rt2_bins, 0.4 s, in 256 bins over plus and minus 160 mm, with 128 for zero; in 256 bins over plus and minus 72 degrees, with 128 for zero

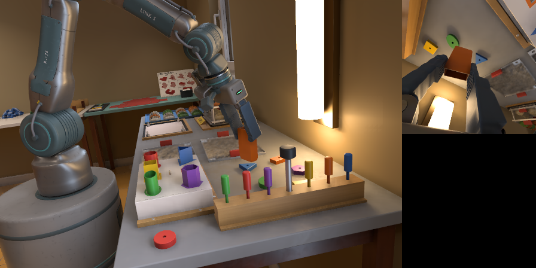R 509 -231 132, 34 8 -94, -23 97 0, 44. Base. Camera 197 -886 336, 28 92 -26, 94 -32 -11

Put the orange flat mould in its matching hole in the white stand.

0 63 147 139 128 128 105 146 128 128 128
